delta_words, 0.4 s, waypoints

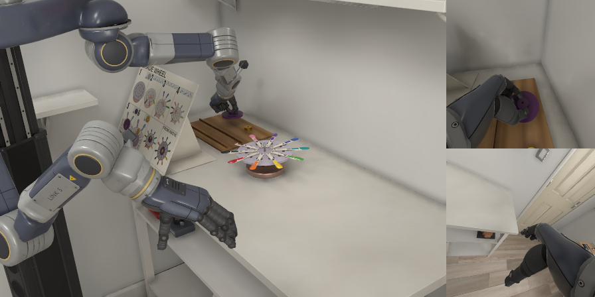R -81 487 725, 8 99 9, 100 -9 4, 96, tips 15 -12 123, 21 106 124, 4 106 125, -13 107 122, -28 104 102. L -12 634 1774, 36 86 35, 70 0 -71, 11, tips 15 -29 124, 16 -67 125, 7 -44 68, -10 -41 61, -21 -40 55. Base. Camera 1496, -3 41 91, 100 7 0

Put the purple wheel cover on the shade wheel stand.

R down 1 near 1 tipaway 0 L right 22 up 22 near 87 tipaway 0 close 11t502495499i500505499m500500499r500500500l501501500 B500500500
